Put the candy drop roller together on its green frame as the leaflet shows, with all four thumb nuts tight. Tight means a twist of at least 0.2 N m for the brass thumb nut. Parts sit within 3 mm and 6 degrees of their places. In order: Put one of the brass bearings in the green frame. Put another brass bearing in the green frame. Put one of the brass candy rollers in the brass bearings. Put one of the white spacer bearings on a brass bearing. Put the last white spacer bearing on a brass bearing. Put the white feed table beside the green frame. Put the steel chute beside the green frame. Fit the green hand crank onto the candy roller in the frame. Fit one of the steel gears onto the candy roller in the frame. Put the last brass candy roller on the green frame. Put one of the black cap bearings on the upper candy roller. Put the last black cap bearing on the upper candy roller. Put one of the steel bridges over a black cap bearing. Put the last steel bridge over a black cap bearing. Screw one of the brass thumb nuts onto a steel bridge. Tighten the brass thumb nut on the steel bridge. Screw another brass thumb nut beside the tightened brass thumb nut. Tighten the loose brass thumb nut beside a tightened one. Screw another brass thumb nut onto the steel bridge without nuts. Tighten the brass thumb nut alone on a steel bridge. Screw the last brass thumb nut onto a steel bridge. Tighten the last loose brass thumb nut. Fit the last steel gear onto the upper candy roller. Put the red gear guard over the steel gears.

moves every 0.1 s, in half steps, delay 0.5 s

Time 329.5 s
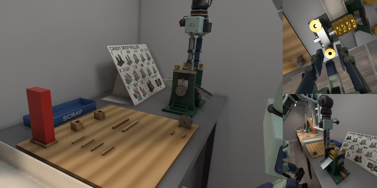C516 R556530456500600500558500581036e548431374

R502500499503390501500
R499500498502398499500
R500500500500436500500
hold
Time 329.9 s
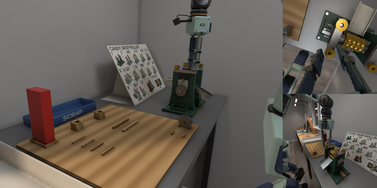C516 R556530456500600499478501598036e558426376

R498500501500498500500
R500500500500500500477
hold
hold
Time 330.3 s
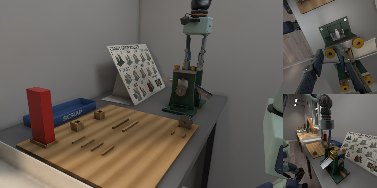C516 R556530456500600500414500551036e565423377

hold
hold
hold
R500500500500508500500
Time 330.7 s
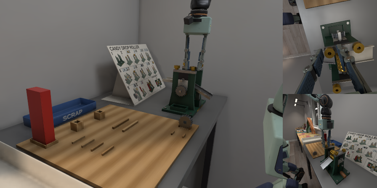C516 R556530456500600500409500542035e566423377

R500500500500546500500
R500500500500588500500e473508492
R500500500500608500500
R500500500500612500500
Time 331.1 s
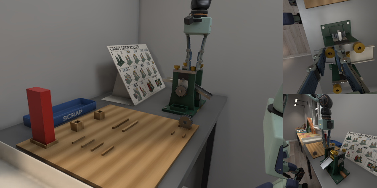C516 R556530456500600500409500542023e566423377

R500500500500612500500e462516493
R500500500500610500500
R500500500499610498500e453522494
R500500500497612499500
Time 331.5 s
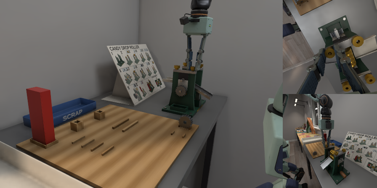C516 R556530456500600500429500570023e563424376

R500500500498610501500e447528495
R500498500500610500500
R498498501499610498500e443536497
R498498501498610501500
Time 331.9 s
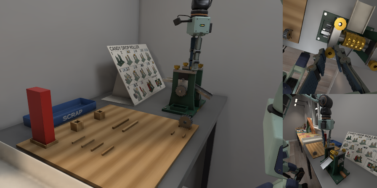C516 R556530456500600500504500600023e555427375

R497498499498610501500e447544499
R497498499500608500500
R497498499500610500500e452548504
R497498499498610501500
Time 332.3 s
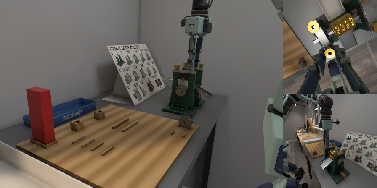C516 R556530456500600500578500563023e544432373

R497498499498610501500e456550508
R496498500500610500500
R496498500500612500500
R496498500500610500500e467550511
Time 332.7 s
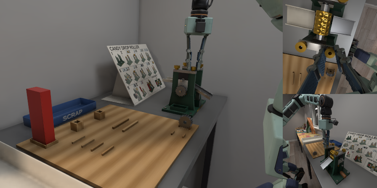C516 R556530456500600500599500485023e533442373

R496498500501610502500
R496498502501608502500e475548513
R496498502499610503500
R495498503501602502500e483542514
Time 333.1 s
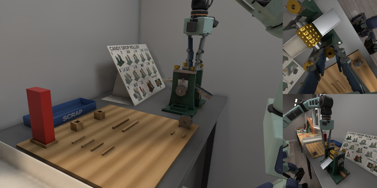C516 R556530456500600500555500416023e524452374

R495498503501564502500
R495498503501524502500
hold
hold
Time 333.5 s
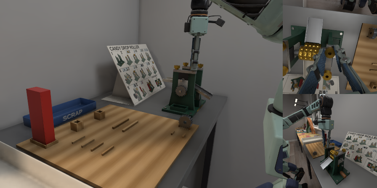C516 R556530456501600500475500403023e517463377

R495498503501498502515
R495498503501498502513
hold
R502500499
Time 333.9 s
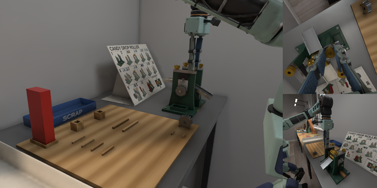C516 R556530456500600500431500427023e515469378

R502500499500492500500
R502500499500456500500
R502500499500416500500e514468492
R502500499500398500500
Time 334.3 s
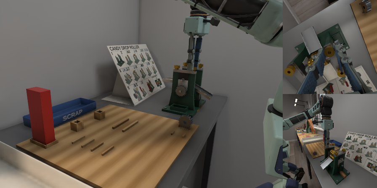C516 R555530456500600500431500427031e515469378

R500500500501398497500
R500500500502396499500e523458488
R500500500502394499500
R500500500500396500500
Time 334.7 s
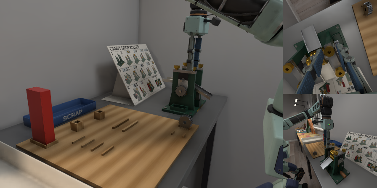C516 R556530456500600500442500418036e516467378

R500498500500396500500e533454493
R503498501502396499500
R500500500502398499500
R499500498500396500500e538458495
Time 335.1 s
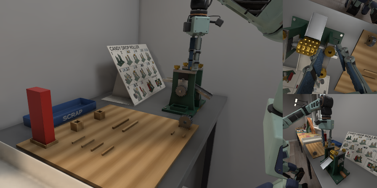C516 R556530456500600500516500401036e520458375

R500500500500394500500
R500500500502396499500
R502498499502396499500e546462497
R502500499502396499500
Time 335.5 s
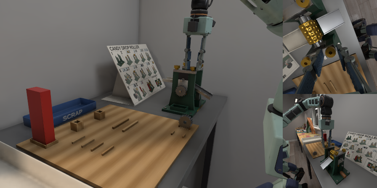C516 R556530456500600500581500442036e528447374

R500500500500396500500e548468504
R500498500500396500500
R500500500502396499500
R500500500502398499500e541478505
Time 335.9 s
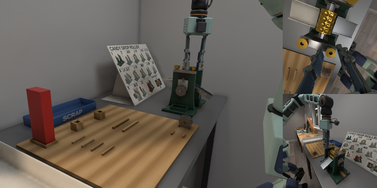C516 R556530456500600500599500517036e537438373

R500500500500396500500
R500500500500396500500
R502500499500396500500e535486506
R500500500500396500500
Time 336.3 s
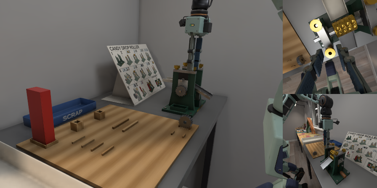C516 R556530456500600500557500582036e548430374

R497500499500394500500
R502500499501396502500
R502500499501400502500e523492504
R500500500502426499500
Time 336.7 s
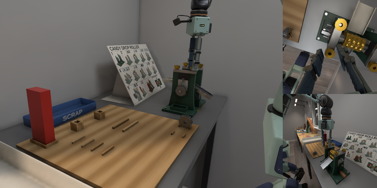C516 R556530456500600500482500598036e558426376

R498500501500454500500
R500500500500466500500
R500500500500468500500
R499500498500468500500
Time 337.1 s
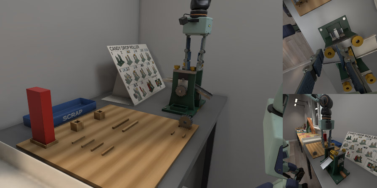C516 R556530456500600499417500556036e565423377

R502502499500468500500e530494509
R502500499500478500500e537492509
R503498501501490502500
hold
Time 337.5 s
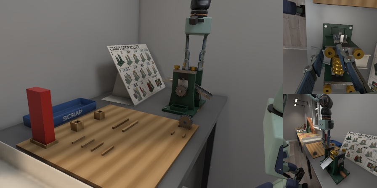C516 R556530456500600500401500516036e567423378

R497500499500500500476
hold
hold
R500502500
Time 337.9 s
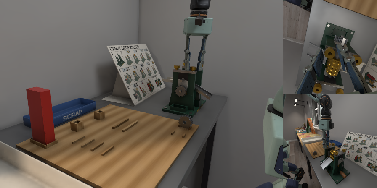C516 R556530456500600500400500495036e572422379

R498502501500502500500
R498502501500532500500
R498502501500574500500
R498502501500600500500
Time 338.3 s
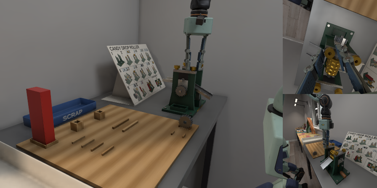C516 R556530456500600500400500493027e572422379

R500502500500606500500
R500500500498608501500
R500500500498606501500
R500500500500606500500e475506496
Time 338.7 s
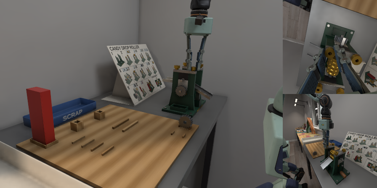C516 R556530456500600500400500503023e572422379

R500500500499608498500
R500500500499606498500
R500500500500606500500
R500500500498606501500e469512494
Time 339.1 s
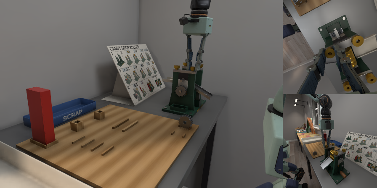C516 R556530456500600500431500572023e569422378

R500500500498606501500
R500500500499606498500
R499500498497606499500e459516493
R499500498498606501500
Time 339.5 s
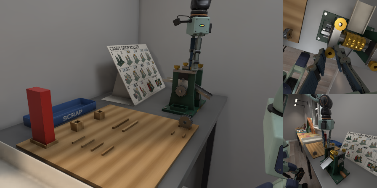C516 R556530456500600500504500600023e564423377

R499498498500604500500e455522493
R499498498498606501500
R499498498498606501500
R497498499500606500500e447532495
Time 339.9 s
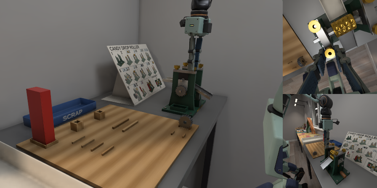C516 R556530456500600500575500566023e558426375

R497498499500606500500
R497498499500606500500
R497498499500604500500e450544500
R496498500498606501500
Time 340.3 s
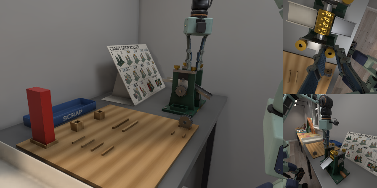C516 R556531456500600500600500492023e548430374

R496498500498604501500
R496498500500590500500e461540503
R496498500500570500500
R496498502500548500500
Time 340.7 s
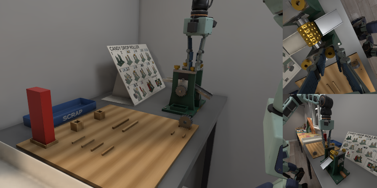C516 R556531456500600500564500423023e538437373

R496498502501534502500
R496498502501528502500
R496498502500526500500
R496498502500526500500e489516504
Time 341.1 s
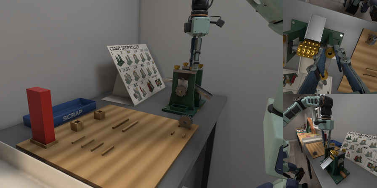C516 R556531456500600500493500400023e528447374

R496498502501526502500
R498498501501518502500
R498498501
hold
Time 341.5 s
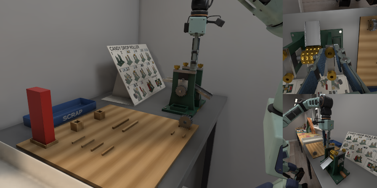C516 R556531456500600500465500406023e525450374

hold
R498498501500502500514
R498498501500502500512
hold
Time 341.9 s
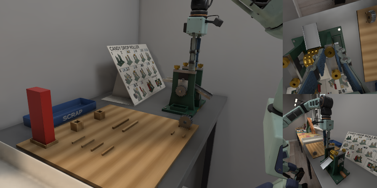C516 R556531456500600500450500413024e523453374

hold
R503496501500498500500
R502486499500496500500
R498470496500492500500
R493448492504482498500
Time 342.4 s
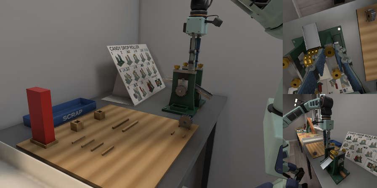C516 R555531456500600500449500414031e523453374

R484440484506468494500
R470462471507452492500e504484436
R459498459509442491500e496494422
R453532453509438488500
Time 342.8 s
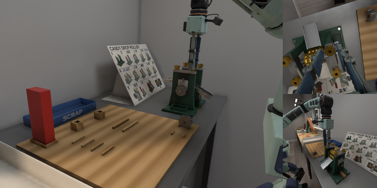C516 R556529456500600500450500414036e523452374

R454554445508438486522
R458564436506438485500
R465564428506440485500
R475560420507442483500
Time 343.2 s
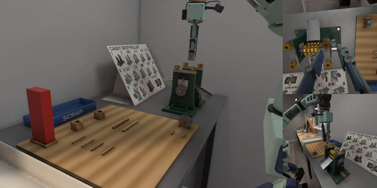C516 R552519453503600505472505404036e525447365

R482558417505446484500
R487556414502448483500
R492554415502452483500e534518408
R494550419502456483500e535520415
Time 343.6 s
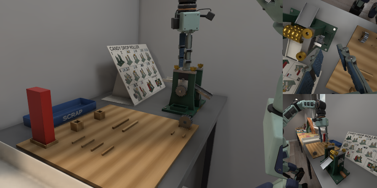C516 R542529441508599513519512403044e525448345

R496548427501460486500e536516428
R499544444499466487500
R500540459499472489500
R501530477499482494500
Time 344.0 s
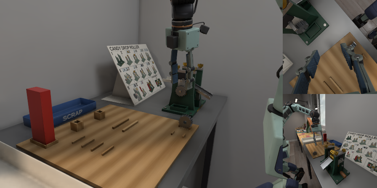C516 R538542423513597522559510420058e530450323

R501518490500492496500
hold
hold
R500500500498500501500
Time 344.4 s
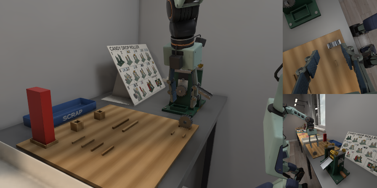C516 R537552407517595528582503442058e538454306

hold
hold
R504510503
R508522507501500502500
